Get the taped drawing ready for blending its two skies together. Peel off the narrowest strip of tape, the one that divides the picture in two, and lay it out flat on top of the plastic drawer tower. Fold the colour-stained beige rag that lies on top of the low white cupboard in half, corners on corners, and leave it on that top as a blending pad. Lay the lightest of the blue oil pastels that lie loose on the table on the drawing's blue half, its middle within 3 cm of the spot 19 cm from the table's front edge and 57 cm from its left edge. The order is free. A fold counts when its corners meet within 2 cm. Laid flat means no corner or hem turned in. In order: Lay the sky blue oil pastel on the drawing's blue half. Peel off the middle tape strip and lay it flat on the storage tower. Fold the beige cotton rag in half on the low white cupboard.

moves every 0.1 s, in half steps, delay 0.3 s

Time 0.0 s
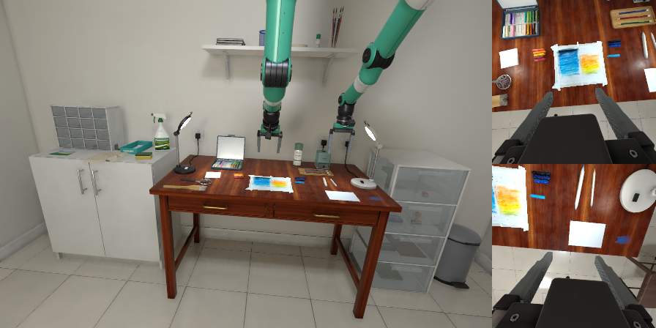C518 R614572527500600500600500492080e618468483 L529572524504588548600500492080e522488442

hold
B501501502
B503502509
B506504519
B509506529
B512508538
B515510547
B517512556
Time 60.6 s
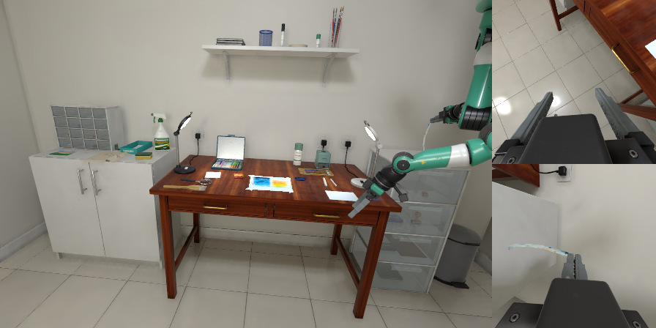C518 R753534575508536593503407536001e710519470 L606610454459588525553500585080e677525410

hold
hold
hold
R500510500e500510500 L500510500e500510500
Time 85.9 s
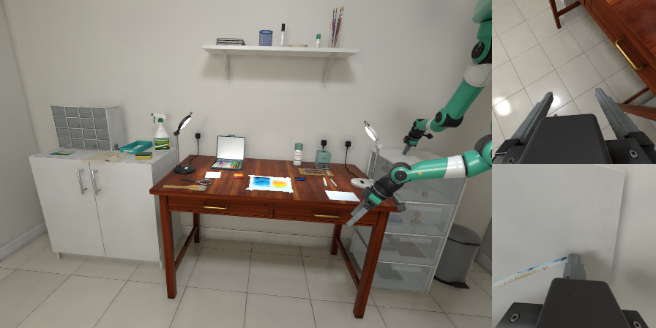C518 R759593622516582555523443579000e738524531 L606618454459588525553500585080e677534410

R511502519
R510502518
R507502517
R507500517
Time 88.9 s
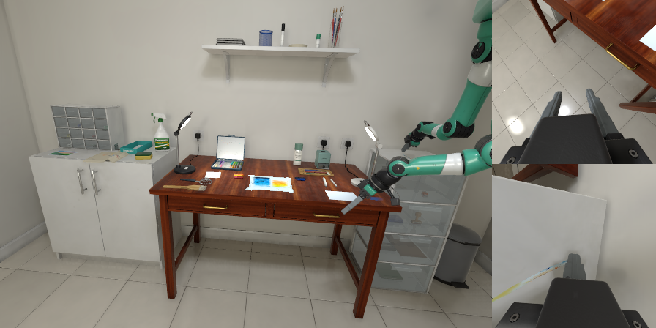C518 R747584608512566574511425565000e731534498 L602609462453582532572515568038e677534410

R452412388522488499500 L484418559487552540500
R458410396522488499500 L488416558486550543500
R472430425 L490414557486550543500
R485458461509494501500 L493414555484548544500
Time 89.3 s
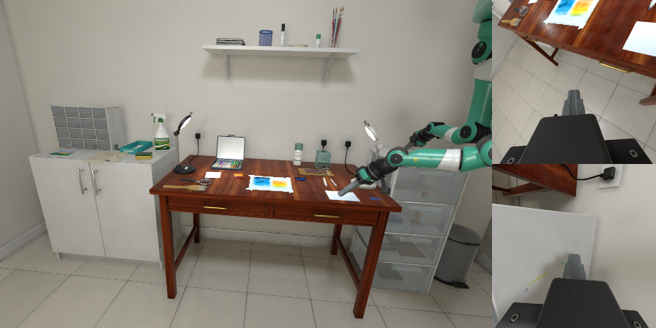C518 R738573588507557582506418556000e729531474 L598596471447575541583536542000e677534410

L495412554485548546500
R497496499 L500410555486546548500
L502408551484544548500
L506408550484542548500
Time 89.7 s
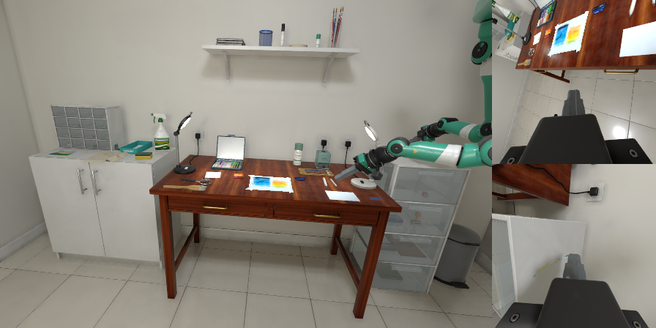C518 R733563576503550586504414550000e729527462 L596582480443565550580558515000e677534410

L510406548483542551500
L513406546485540550500
L516404543484540553500
L517408539485536550500
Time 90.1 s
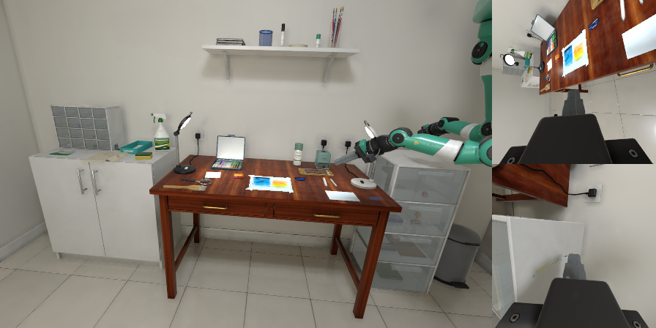C518 R733562576503550587504413550000e729527462 L596568489440555559562578490000e677534410

L512432528490526537500
L507462517496514521500
hold
hold
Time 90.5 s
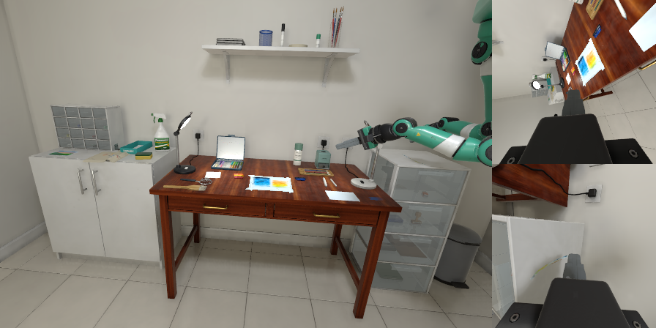C518 R733562576503550587504413550000e729527462 L599552496440544567533590471000e677534410

L502502499500500500500
hold
hold
L500500500
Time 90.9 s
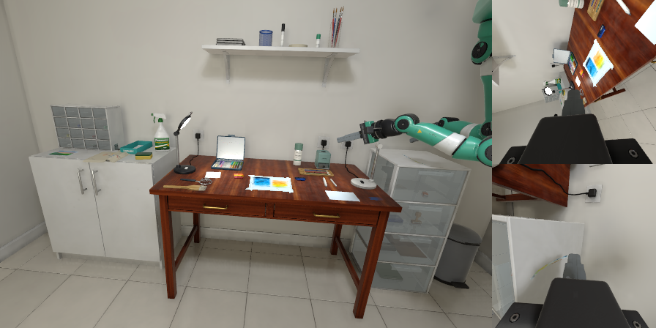C518 R733562576503550587504413550000e729527462 L599549497440541569527591469000e677534410

B500503498
B498512492
B495525483
B491538474
B489550466
